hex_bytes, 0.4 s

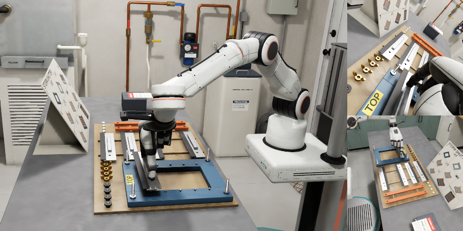R -50 562 1116, -1 100 1, -22 -1 97, 82, tips 21 -3 177, 21 136 178, 9 63 89, -14 61 80, -31 59 72. Base. Camera 645, 2 34 94, 100 -5 0

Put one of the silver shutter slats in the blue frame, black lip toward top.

82E7CF8407FB80588383F800800800800800800800800800800800800800800800800800800
